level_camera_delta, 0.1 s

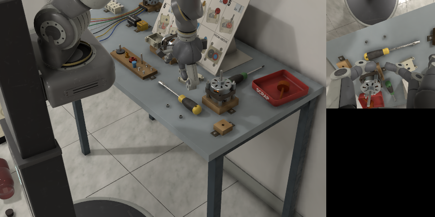R 42 945 1321, -1 100 3, -29 -3 96, 20, tips 0 -23 158, 30 124 157, 0 20 161, -30 125 157. Camera 1046, -2 62 78, 100 4 0

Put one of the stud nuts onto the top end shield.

R459524497502468500499t500500500i500500500m500500500r500499500
